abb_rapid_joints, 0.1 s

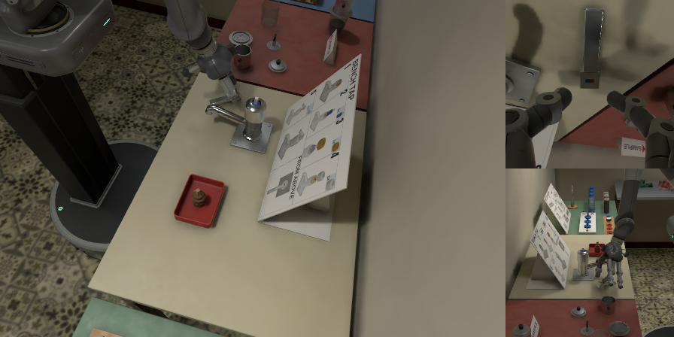R joints -3 34 12 137 -4 -19 -92, 507 156 64, 38 24 -89, -46 89 4, 43, tips 0 -34 176, 30 123 159, 0 32 178, -30 124 157. Torso joints 856. Camera 695 -588 786, -7 54 -84, 97 24 8
MoveAbsJ [-2.7,34.5,12.3,136.6,-4.5,-18.6,-91.7], vmax, fine, tool0;
g_MoveTo 43.0;
Set_thumb [0.0,-34.3,175.9];
Set_index [30.3,123.0,158.6];
Set_middle [0.0,32.0,177.9];
Set_ring [-30.3,124.3,157.1];
Set_torso [855.9];

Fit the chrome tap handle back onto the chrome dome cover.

MoveAbsJ [-4.0,37.9,10.9,135.7,-3.4,-21.6,-91.5], vmax, fine, tool0;
g_MoveTo 43.8;
Set_thumb [0.0,-34.6,175.8];
Set_index [30.3,125.1,156.8];
Set_middle [0.0,32.5,177.8];
Set_ring [-30.3,125.2,156.2];
